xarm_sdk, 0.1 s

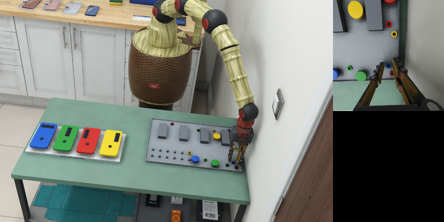R 618 464 32, 0 0 -100, -8 100 0, 27. Base. Camera 1853 207 1220, -78 -6 -62, -14 99 9
arm.set_servo_cartesian([617.8, 463.7, 32.5, -179.9, 0.1, -175.3])
arm.set_gripper_position(172)
base.move(0.0, 0.0, 0.0)

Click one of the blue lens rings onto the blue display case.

arm.set_servo_cartesian([618.9, 463.9, 24.9, -180.0, 0.3, -175.3])
base.move(0.1, 0.0, 0.0)
